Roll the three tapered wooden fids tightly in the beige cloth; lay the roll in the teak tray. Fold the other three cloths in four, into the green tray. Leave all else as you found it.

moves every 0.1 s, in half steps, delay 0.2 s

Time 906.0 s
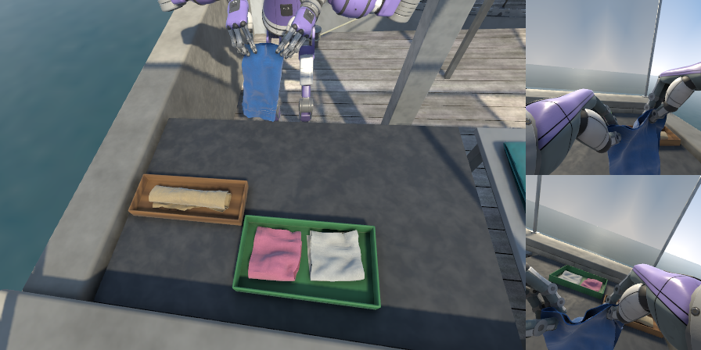C558 R476627441522591465479469407000t513541625i526548625m502551627r487547622e403613510 L498633446433568470493534594000t516458623i521442625m504442624r488447622e601631492

R517510513491488487500 L526496496496510494500
R515510513493488487500e483514517 L526496496494510494500
R515508513493488485500 L526496496494510494500
R515508515493490485500 L524498498496510494500
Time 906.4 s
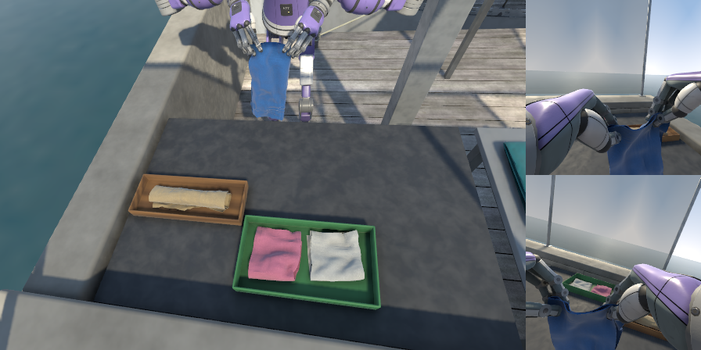C558 R480629444533586461483465408000t513541625i526548625m502551627r487547622e400618513 L503632445434570473501537593000t516458623i521442625m504443624r488447622e606629497

R515510513491490487500 L524498498496508494500
R513508511493490489500 L520498497496506496500
R510504507496494494500 L514498497498506498500
R504502504498498496500 L508498499
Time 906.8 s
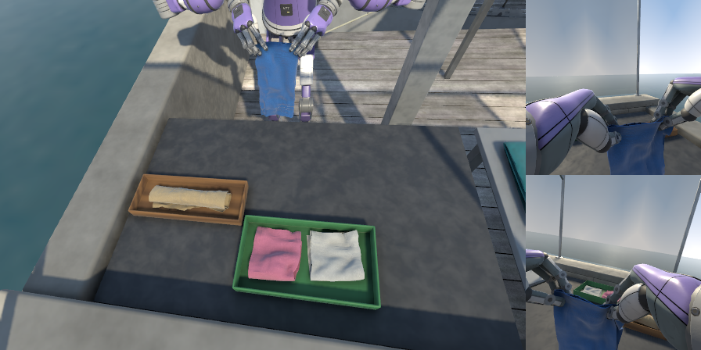C558 R484631447544580459487461409000t513541625i526548625m502551627r487547622e397622516 L509632445436572475509540591000t516458623i521442625m504443624r488447622e611628502

hold
R498500500
hold
hold
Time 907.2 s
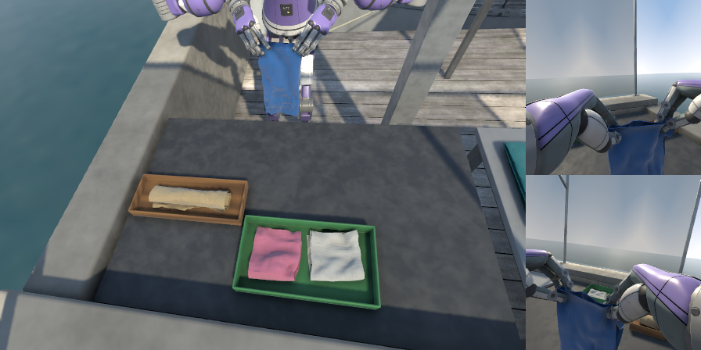C558 R485632448548577459488460409000t513541625i526548625m502551627r487547622e396624517 L511631444436573476512541591000t517458623i521442625m504443624r488447622e613627504

hold
hold
hold
hold
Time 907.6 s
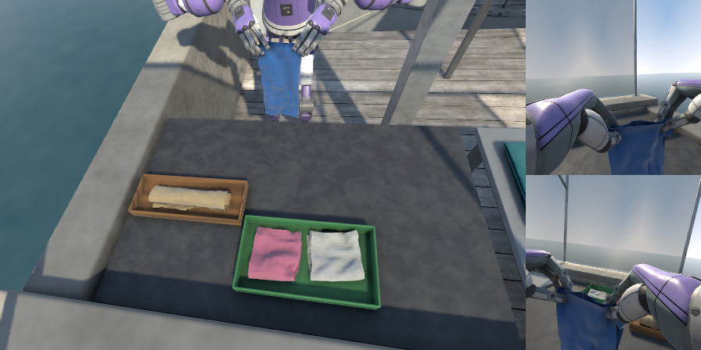C558 R485631448548577459488460409000t513541625i526548625m502551627r487547622e396624517 L511631444436573476512541591000t517458623i521442625m504443624r488447622e613627504

hold
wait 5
B504502500
B512506500
B521510500
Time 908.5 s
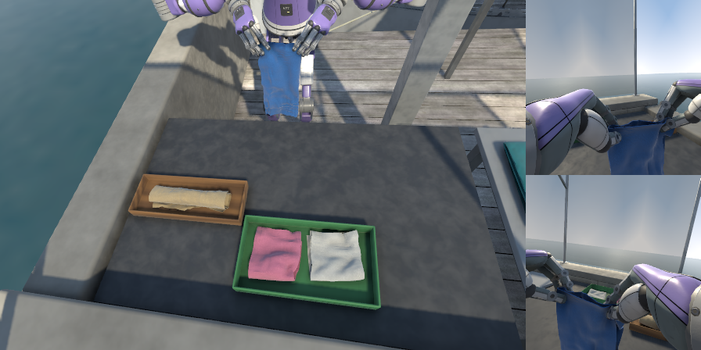C558 R485631448548577459488460409000t513541625i526548625m502551627r487547622e396624517 L511631444436573476512541591000t517458623i521442625m504443624r488447622e613627504

B529514499
B536518499
B543522499
B550525499
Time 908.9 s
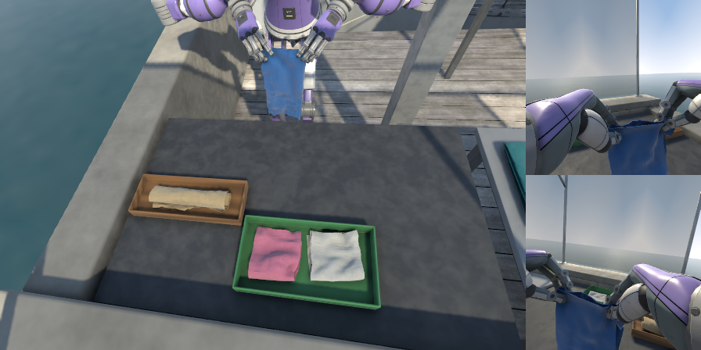C558 R488631437548577459488460409000t513541625i526548625m502551627r487547622e399624508 L514631434436573476512541591000t517458623i521442625m504443624r488447622e616627496

B553526499
B557528499
B561530499
B563531499
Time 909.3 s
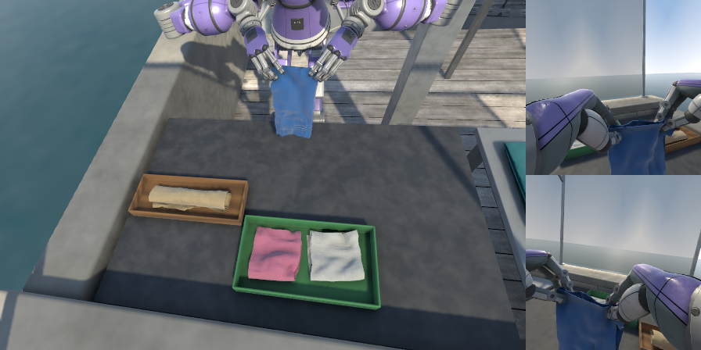C558 R496631415548577459488460409000t513541625i526548625m502551627r487547622e406624487 L522631411436573476512541591000t517458623i521442625m504443624r488447622e623627474

B563531499
B562531499
B561530499
B557528499
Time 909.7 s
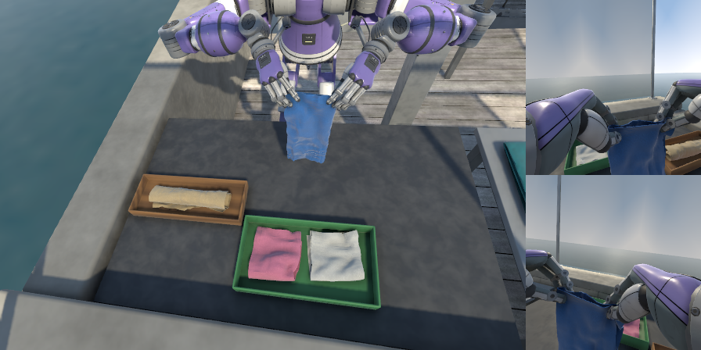C558 R504632389548578459487460409000t513541625i526548625m502551627r487547622e416624460 L530632386436573476512540591000t517458623i521442625m504443624r488447622e632627445

B553526499
B548524499
B543521499
B536517499
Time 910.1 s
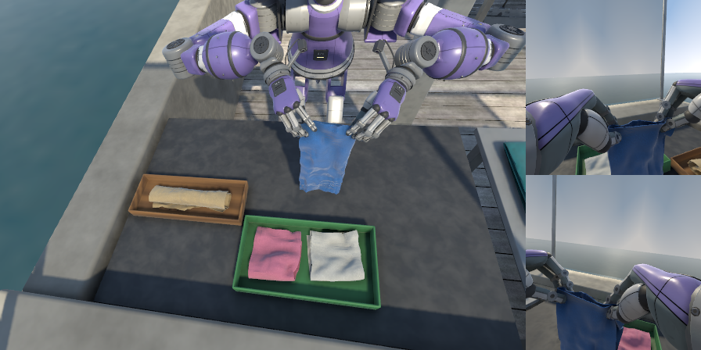C558 R513631360548577459487460409000t513541625i526548625m502551627r487547622e424624433 L539631357435573476513540591000t517458623i521442625m504443624r488447622e641627419

B529514499
B520510499
B512506500
hold
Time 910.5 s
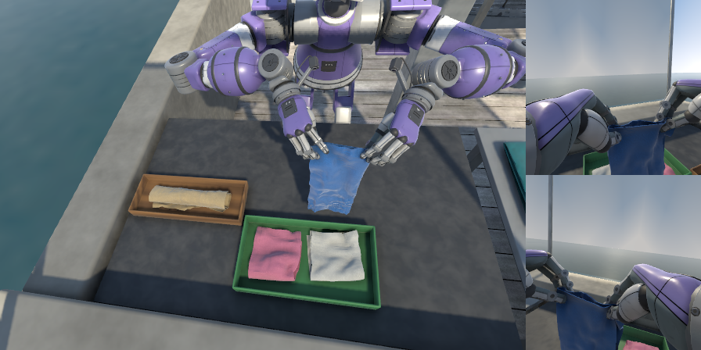C558 R518632346548578459487460409000t513541625i526548625m502551627r487547622e430624417 L543632343435573477513540591000t517458623i521442625m504443624r488447622e646627401

hold
hold
hold
hold
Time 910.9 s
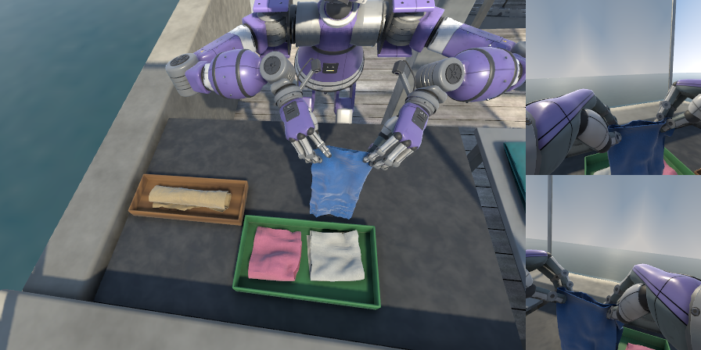C558 R519631343548577458487460409000t513541625i526548625m502551627r487547622e431624413 L544631340435573477513541591000t517458623i521442625m504443624r488447622e647627398

hold
hold
hold
R500500500 L500500500
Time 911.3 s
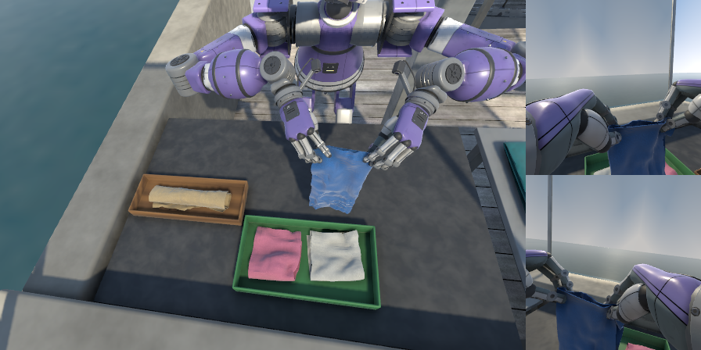C558 R519631343548577458487460410000t513541625i526548625m502551627r487547622e431624414 L544631340435573477513541591000t517458623i521442625m504443624r488447622e647627398

hold
hold
hold
hold
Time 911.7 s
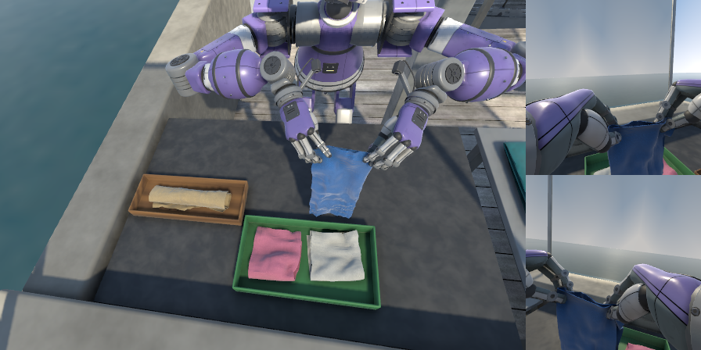C558 R519631343548577458487460410000t513541625i526548625m502551627r487547622e431624413 L544631340435573477513541591000t517458623i521442625m504443624r488447622e647627398

hold
hold
hold
hold
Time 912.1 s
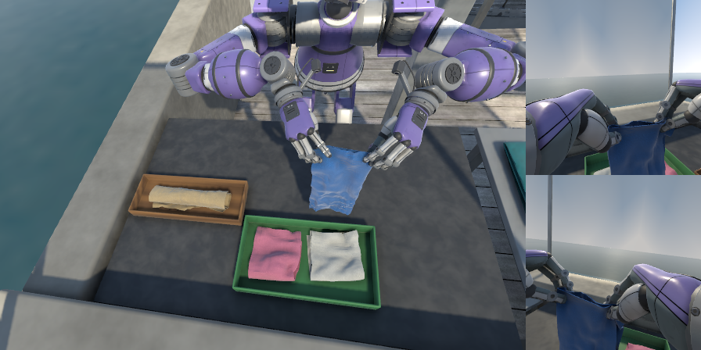C558 R519631343548577458487460409000t513541625i526548625m502551627r487547622e431624413 L544631340435573477513541591000t517458623i521442625m504443624r488447622e647627398

hold
hold
hold
hold
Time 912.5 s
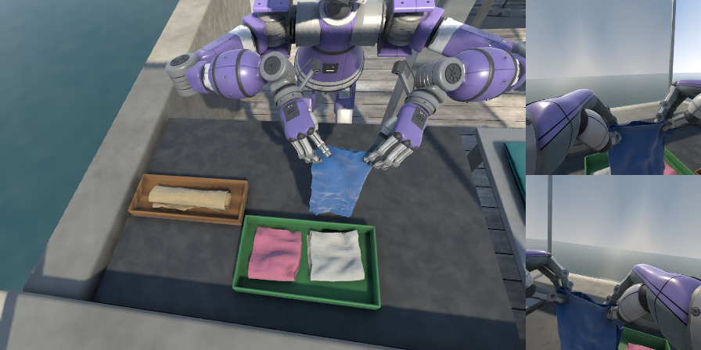C558 R519631343548577458487460409000t513541625i526548625m502551627r487547622e431624413 L544631340435573477513541591000t517458623i521442625m504443624r488447622e647627398

hold
hold
hold
R502512498496500500500 L502512496496500500500
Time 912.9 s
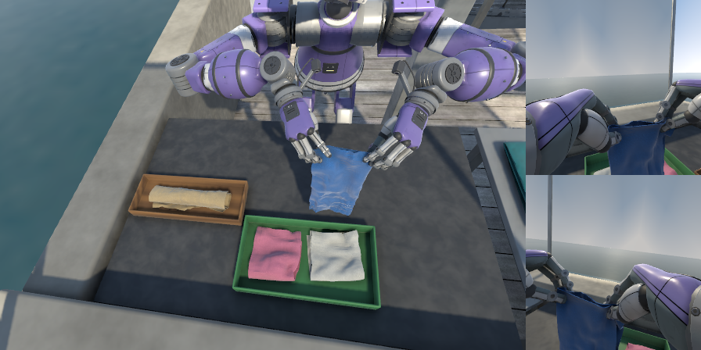C558 R519631343548577458487460409000t513541625i526548625m502551627r487547622e431624413 L544631340435573477513541591000t517458623i521442625m504443624r488447622e647627398

R504524494492500501500 L504524494492500499500
R507534488490500501500 L505534488490498499500
R505540484488498501500 L505540482488498499500
R504542476486498501500 L502542476486498499500
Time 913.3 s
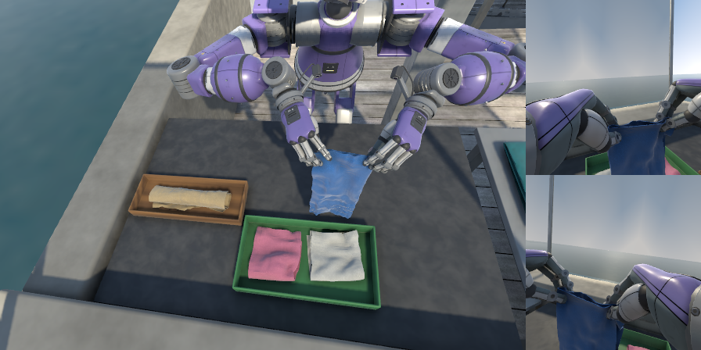C558 R519635342547576455487456411000t513541625i526548625m502551627r487547622e431626413 L545635339436572474513544589000t517458623i521442625m504443624r488447622e648629399

R500534470488500501500 L498536470488498499500
R497530464490500501500 L497530464490500499500
R497528462490500501500e510520495 L497526460490500501500
R497526460490500501500e511516493 L497526460490500501500
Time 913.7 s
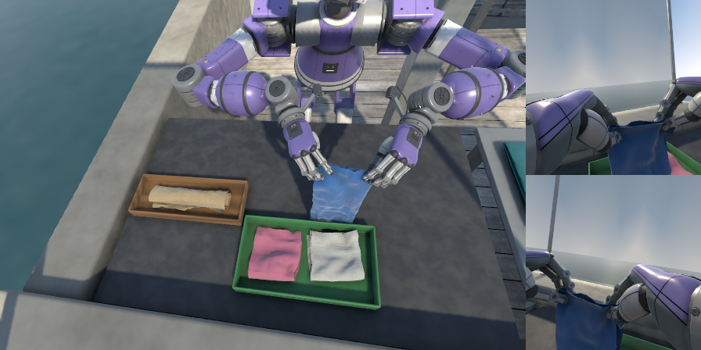C558 R520642337547573450488449415000t513541625i526548625m502551627r487547622e432634413 L545642334437570467512551585000t517457623i521442625m504443624r488447622e647635399

R497522458492500501500 L499524458492498499500
R497522458492500501500 L497522460492498499500
R497524458492500501500 L497524460492500501500e483518489
R497526460492500499500 L497526460492500501500e483518489
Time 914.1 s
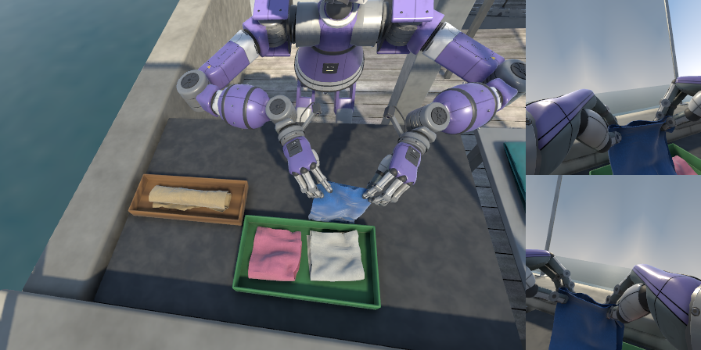C558 R519648327546570445489443419000t513541625i526548625m502551627r487547622e434638412 L544648324437567462511557581000t517457623i521442625m504443624r488447622e644640397

R495526462492500499500 L497526460492498499500
R495524462492500501500 L495526460492498499500
R495524460490500501500 L495524460490498499500
R495524458490502501500 L495524460492498499500
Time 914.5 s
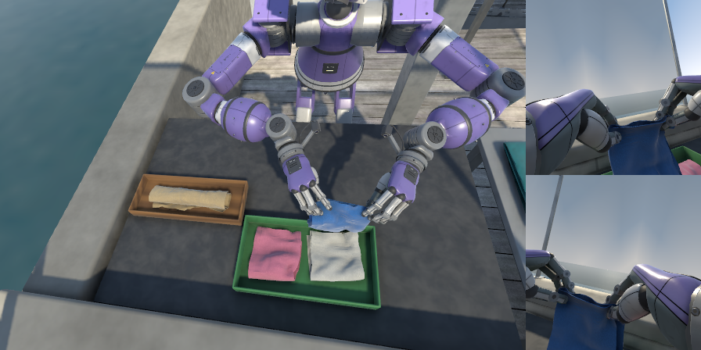C558 R518653319546567441489438422000t513541625i526548625m502551627r487547622e437643410 L543653315437565458511562578000t517457623i521442625m504443624r488447622e640644395

R495524458492502499500e519520491 L495524460492498499500
R493522459492500499500 L493522457492498501500
R493522459492500501500 L493522457492498501500
R493522457492500501500 L493522457490498499500
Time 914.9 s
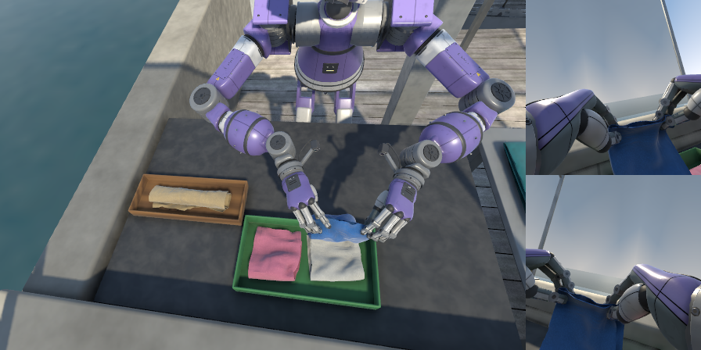C558 R517658309545563437489433426000t513541625i526548625m502551627r487547622e441648408 L542658306437562453511566574000t517457622i521442625m504443624r488447622e635650392

R495522458492500501500 L495522458490500499500
R495520458490500501500 L495520458492500499500
R495520458490500501500 L495520458492498499500
R493518455490500499500 L493518457490498501500
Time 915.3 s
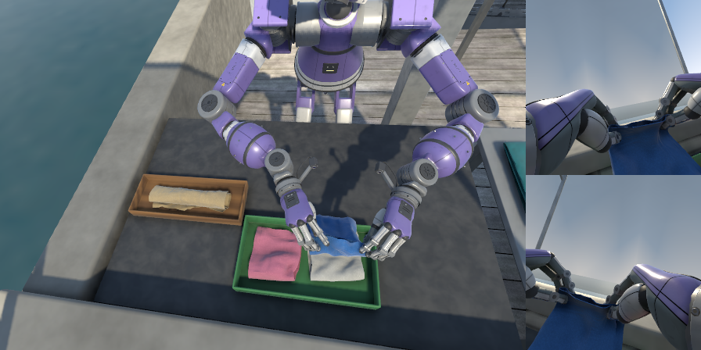C558 R515663300544560433491429430000t513541625i526548625m502551627r487547622e446653406 L540663297437559449510571570000t517457622i521442625m504443624r488447622e628656390

R493516455490502499500 L493516455490498501500
R493516455490502501500 L495516456490498499500
R495516458492500501500 L495514458490498499500
R496512468494500502500 L496512468492498501500
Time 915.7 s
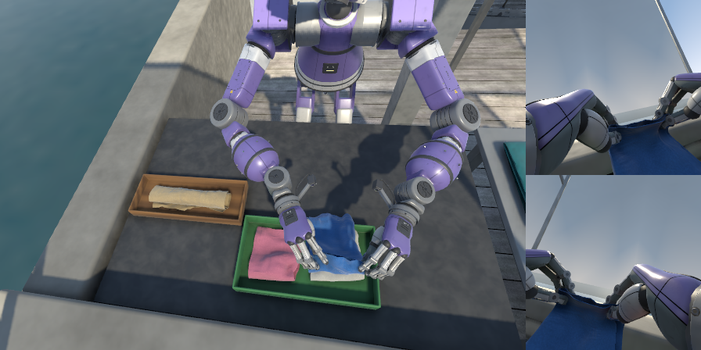C558 R514666292544556430491425435000t513541625i526548625m502551627r487547622e454659404 L539666288437556445509575565000t517457622i521442625m504443624r488447622e619661388

R497508480 L498510478
R499504490496500500500 L499504490
hold
R498500500500502500500
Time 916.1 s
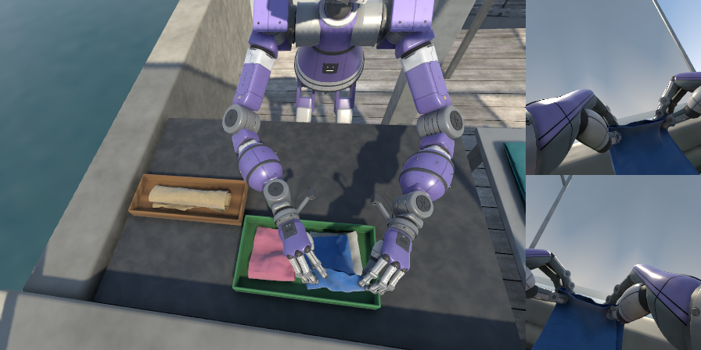C558 R513669284543553427492422438000t513541625i526548625m502551627r487547622e463664402 L538669281438552442509578561000t517457622i521442625m504443624r488447622e610665386

hold
hold
hold
hold
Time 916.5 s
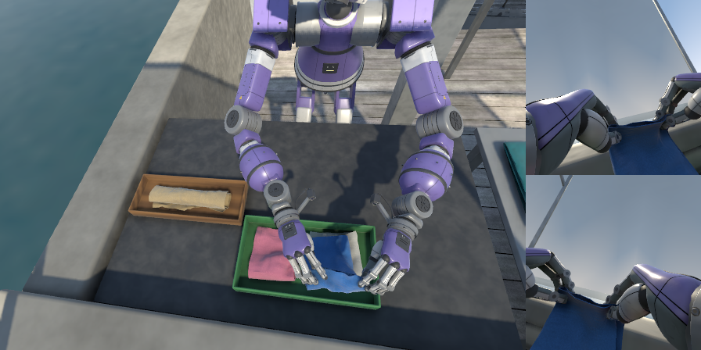C558 R513669284543552427491421439000t513541625i526548625m502551627r487547622e465665402 L538669281438552442508579561000t517457622i521442625m504443624r488447622e609665386

hold
R500498502
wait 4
R498510494504500500500 L498510494504500498500
R499520490508500499500 L499520488508500499500
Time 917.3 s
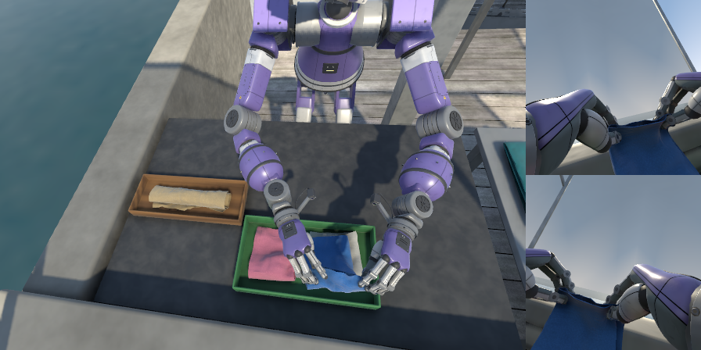C558 R513668284543552427491421439000t513541625i526548625m502551627r487547622e464665402 L538669281438552442508579561000t517457622i521442625m504443624r488447622e609665386

R499526488512500499500 L499526488512500499500
R501528490516500499500 L499526490516500497500
R500520494518500497500 L498522494518500497500
R500514502518500497500e477450482 L502514500518500497500
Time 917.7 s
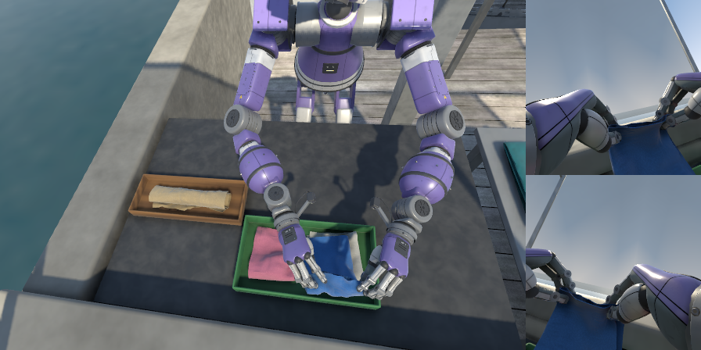C558 R513672283544556429491425435000t513541625i526548625m502551627r487547622e465663401 L538672279438556444509575565000t517457622i521442625m504443624r488447622e608663384

R499508512518500497500 L503508512518500497500
R500504522518500497500 L504504522518498495500
R502506530518500499500 L504506530518498495500
R504506530518498499500 L504506532516500495500
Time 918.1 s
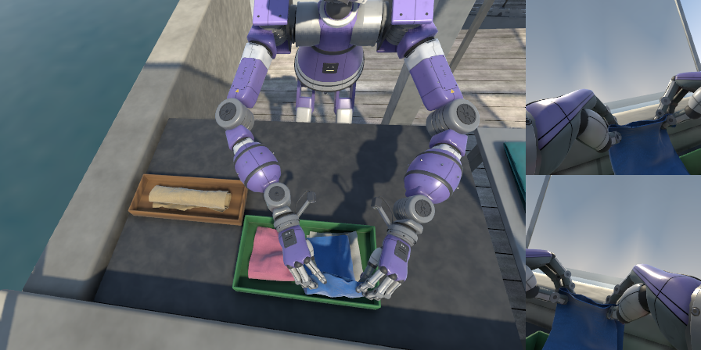C558 R513676284545564438489436424000t513541625i526548625m502551627r487547622e461654397 L538676280440565453510564576000t517457622i521442625m504443624r488447622e611654381

R504508530518498497500 L504508530518500495500e528452494
R504512528518500497500 L504510526518500495500e521448491
R502514526518500499500 L504514524518500495500
R502514524518500499500 L504516524518500497500
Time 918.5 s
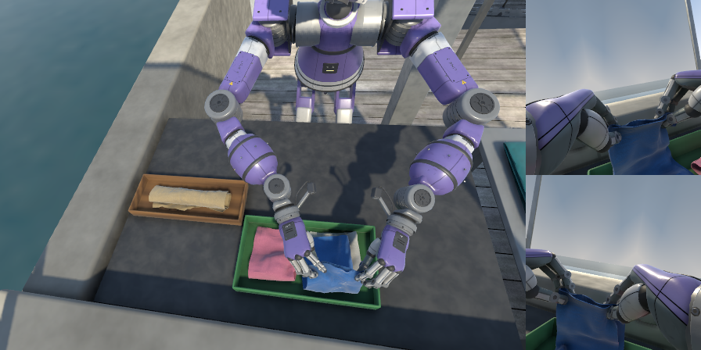C558 R514678291546571447488446417000t513541625i526548625m502551627r487547622e454645397 L539678287443572462512554584000t517457622i521442625m504443624r488447622e618646380

R502520524518500497500 L502518524518500497500
R502520524518500497500 L502520524518498495500
R502522522518498497500 L504522524516498495500
R502524522518498497500e498468494 L504524522516500495500
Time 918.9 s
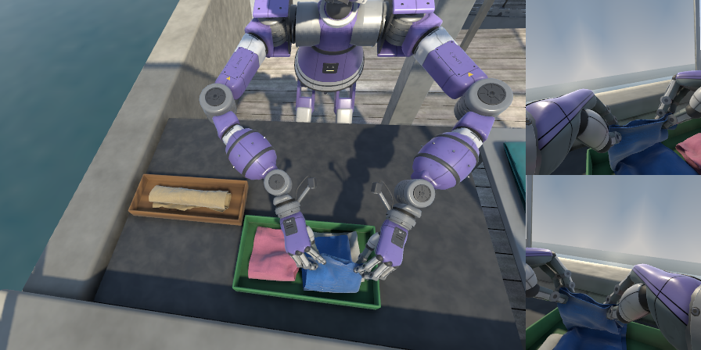C558 R515681296547576456487456411000t513541625i526548625m502551627r487547622e451639397 L540681292444577470512543589000t517457623i521442625m504443624r488447622e621638379

R502528522518500499500e500472494 L504528522518500495500m501506497
R502528522518500499500 L503528520516500495500
R503524518514500499500 L503524516514500495500
R501516512508500499500 L501516512508500497500m500506498
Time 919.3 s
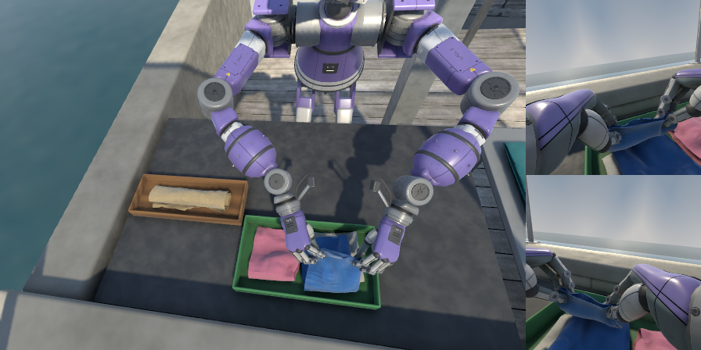C558 R515688302549581467486470406000t513542625i526548625m502551627r487547622e451634397 L541688298447583481513530595000t517458623i521442625m504443624r488447622e621632379

R500508506 L500508506504500498500
R500502502502500500500 L500504502
R500500500 Lr500501500
hold
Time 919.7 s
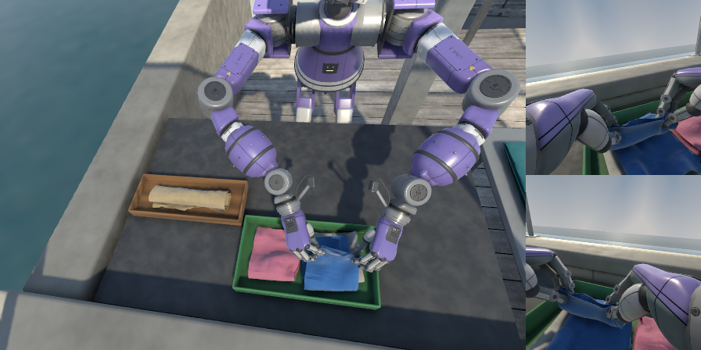C558 R516691304550582472486475404000t513542625i526548625m502551627r487547622e451633396 L541691300449585486513524596000t517458623i521442625m504443624r488447622e621630378

L500500502t502477489
R498500506500498500500 L498502506
R495502512498498500500 L495504514498500500500
R493506516496498500500 L493508520496500502500
R493510520494498500500 L492510524494500502500
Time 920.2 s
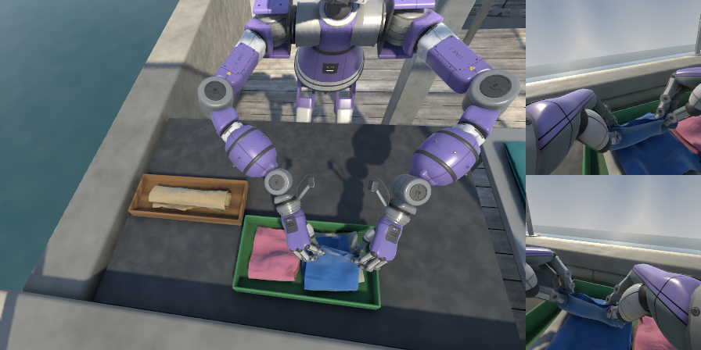C558 R516691304550582472486476404000t513542625i526548625m502551627r487547622e451633396 L541691301449585486513524596000t517458623i521442625m504443624r488448622e621631378

R494512522492496501500 L492510524492500501500
R492512522490496501500 L492512526490500501500
R493512520490496501500 L494514526490500501500
R493514520488498501500 L494512524488500501500
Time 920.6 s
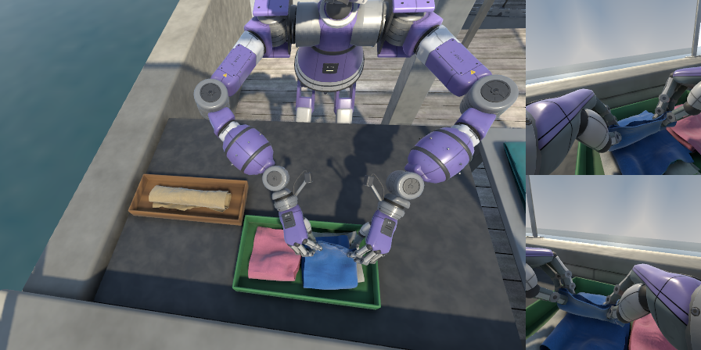C558 R514693308549581470488471405000t513542625i526548625m502551627r487547622e447637400 L539693305449584482513528595000t517458623i521442625m504443624r488448622e624637381

R495510514490498499500 L495510518490500501500
R497508510494498500500 L497508512494500502500
R500502504 L500502504
R500502502498500500500
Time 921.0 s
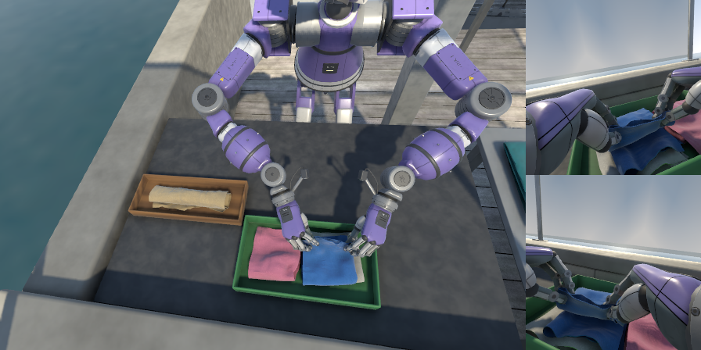C558 R513695312549579464491464407000t513542625i526548625m502551627r487547622e443645405 L538695310448582475513536592000t517458623i521442625m504443624r488448622e627645384

hold
hold
hold
Lt501479491i499516494m500505498
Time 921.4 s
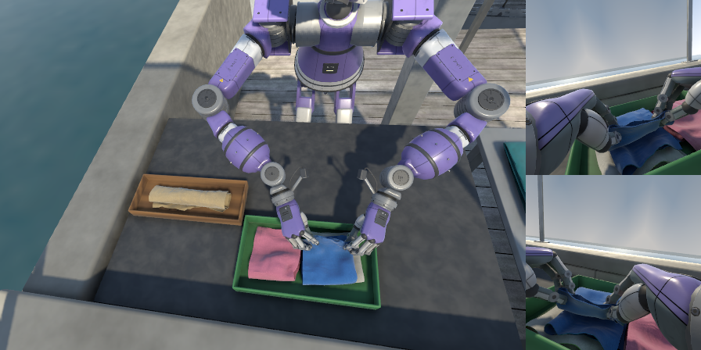C558 R513696313550579463491462408000t513542625i526548625m502551627r487547622e443646406 L538696310448581475513537592000t517457623i521442625m504443624r488448622e627646385

Rt504522491i494489495m502491495r500501500 Lt501482492i499515495
Rt503506497i495500499m502500497r500507500 L500500500500502500500t500487495i499511496m500503499r500498500
Rt502502499i496502500m502499498r500504500 Lt499499499i499504498m500500499r500495500
R500498500t503495500i497508500m502505498r500508500 L500498500t498509501i499497499m500496500r500492500
Rt504498500i498504500m501501499r500503500 Li499499500m500498501r500494500
R500496502t503492500i498509499m501507499r500508500 L500496502t498513501i499493500m500494501r500492500e500492498
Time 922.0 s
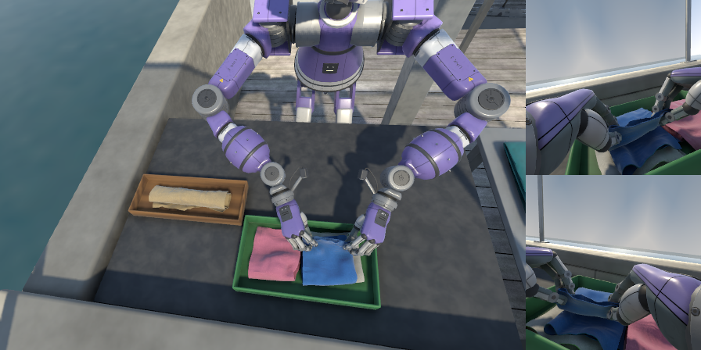C558 R513695313550579463491462408000t512540624i522552626m504554626r487552622e443646406 L538696310447581475514537592001t517458623i522442625m504442624r488445622e627646385

R500496504t501497500i500504500m500503500r500503500 L502496504t499506501i500496501m500497501r500496500e504492500
R499492508t500493500i501507500m500507500r500507500 L501494508t500506500i500494500m500494500r500494500e508494503
R499492512t499498500i501502501m499502501r500503500 L503492512t500502500i500498500m500498500r500498500e510496505
R501486518t499493500i500506500m499507500r500508500 L505486516t500505500i500495500m500494500r500494500e514492507
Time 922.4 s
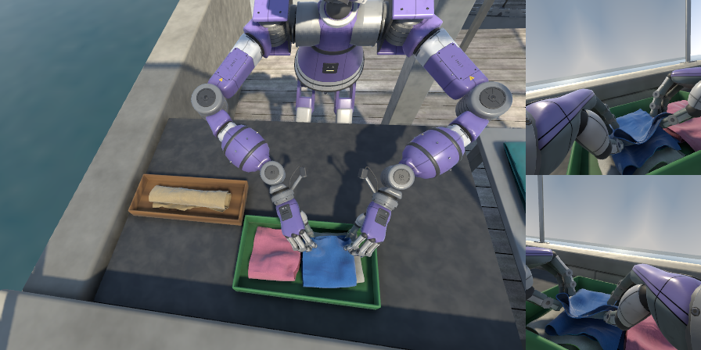C558 R513695313550579463491462408010t516535625i520560625m505559625r487558622e442646406 L538695311447581475513537592018t514470624i521437625m504437625r488437622e627645385

R500482522t500498500i500501500m500502500r500503500 L507482521t500502500i500498500m500498500r500498500e517490509
R498478524t500493500i500506500m500507500r500507500 L508476523t500505500i500495500m500495500r500495500e519486509
R498470526t500499500i500501500m500501500r500501500 L508470525t501502500i500498500m500498500r500498500e521482510
R496466524t500493500i500507500m500506500r500506500 L510466523t501504500i500496500m500496500r500496500e521478510
